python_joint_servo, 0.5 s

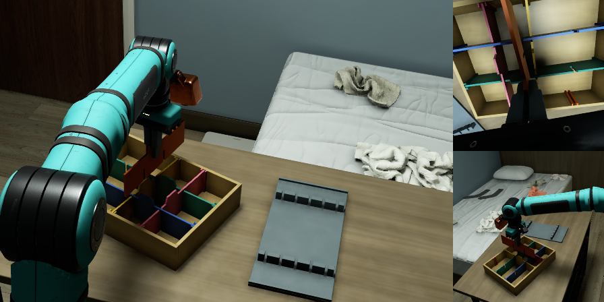R joints 8 13 88 0 79 20, 784 -107 161, 0 -1 -100, 47 88 -1, 4. Camera -386 -204 1020, 81 -4 -59, 0 -100 7
arm.servo_j([0.144, 0.232, 1.530, -0.008, 1.376, 0.345])
arm.gripper.move(0.004)

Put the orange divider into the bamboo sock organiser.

arm.servo_j([0.023, 0.287, 1.476, 0.003, 1.375, 0.538])
arm.gripper.move(0.000)
